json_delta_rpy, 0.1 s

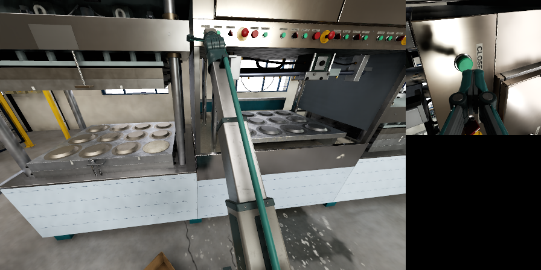R 877 31 1680, 91 0 41, -41 0 91, 0. Base. Camera 46 158 1510, 89 -11 -43, -13 -99 0

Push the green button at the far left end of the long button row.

{"arm": {"position": {"x": 6.2, "y": 0.0, "z": 1.4}}}
